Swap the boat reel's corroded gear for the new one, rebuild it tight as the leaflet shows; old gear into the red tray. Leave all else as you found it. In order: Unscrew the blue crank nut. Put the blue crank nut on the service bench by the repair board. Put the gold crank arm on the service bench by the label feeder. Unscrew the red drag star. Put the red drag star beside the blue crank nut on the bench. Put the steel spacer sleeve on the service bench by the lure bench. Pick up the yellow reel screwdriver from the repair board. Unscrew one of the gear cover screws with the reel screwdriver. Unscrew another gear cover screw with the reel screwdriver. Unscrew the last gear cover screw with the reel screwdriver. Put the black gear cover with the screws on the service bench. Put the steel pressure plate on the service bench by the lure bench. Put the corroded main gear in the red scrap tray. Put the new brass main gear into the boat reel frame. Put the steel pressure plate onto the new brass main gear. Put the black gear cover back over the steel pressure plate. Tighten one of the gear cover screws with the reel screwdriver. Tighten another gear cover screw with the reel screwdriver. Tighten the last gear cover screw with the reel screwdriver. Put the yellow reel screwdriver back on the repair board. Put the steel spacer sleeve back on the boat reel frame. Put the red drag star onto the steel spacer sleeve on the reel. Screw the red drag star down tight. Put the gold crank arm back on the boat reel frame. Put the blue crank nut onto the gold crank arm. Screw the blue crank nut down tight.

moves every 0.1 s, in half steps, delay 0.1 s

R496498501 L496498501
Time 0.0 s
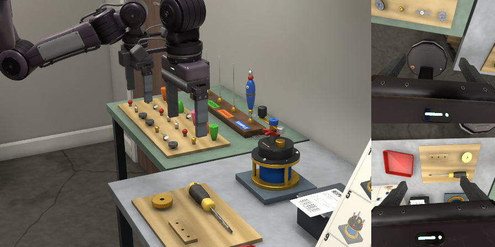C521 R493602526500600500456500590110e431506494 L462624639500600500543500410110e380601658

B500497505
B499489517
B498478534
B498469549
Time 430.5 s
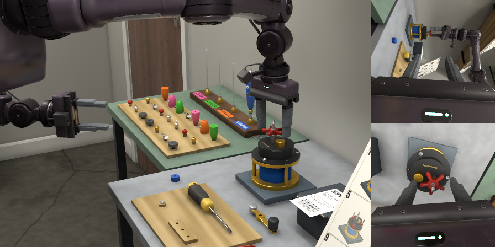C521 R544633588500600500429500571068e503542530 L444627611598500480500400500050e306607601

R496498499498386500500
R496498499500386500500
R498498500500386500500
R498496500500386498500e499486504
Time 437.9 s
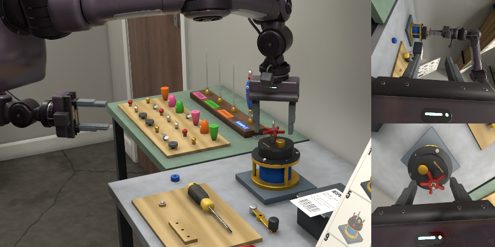C521 R544632588500600500400500503068e503539531 L444627611598500480500400500050e306607601

R498496502500384498500
R496496499500384500500
R496498499500386500500e500484510
R498498500500386500500e501496506
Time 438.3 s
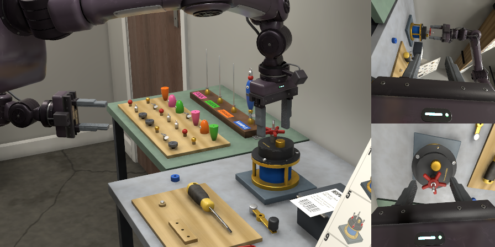C521 R544632588500600500426500433068e503537531 L444627611598500480500400500050e306607601

R498498500500386500500
R498500498500386500500
R498498502500386500500e500500500
R496496501500386500500
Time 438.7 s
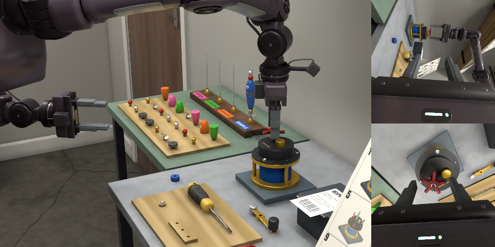C521 R544633588500600500504500400068e503536532 L444627611598500480500400500050e306607601

R496498499500386500500e500502500
R496498499500386500500
R496498499500386500500
R498496502502386500500e501500504
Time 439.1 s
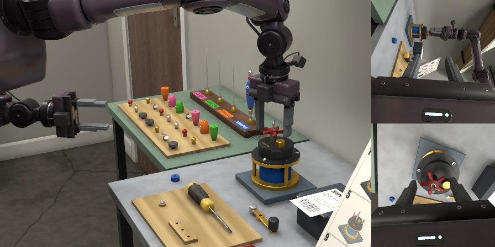C521 R544633588500600500579500438068e503536532 L444627611598500480500400500050e306607601

R498498500500386500500
R499500496500386500500e501504504
R503496493500384500500
R506498489500396500460
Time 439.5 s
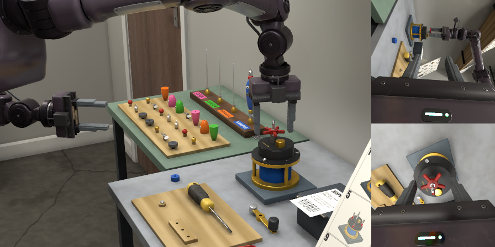C521 R544633587499600500595501531068e503536532 L444627611598500480500400500050e306607601

R503496493500440500460
R499498496500480500460
hold
R496498499500500500460
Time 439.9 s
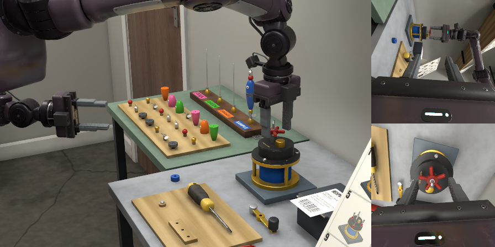C521 R545632586499600500577501564046e503535532 L444627611598500480500400500050e306607601

R496498499500500500461
hold
hold
R498498500500512498500
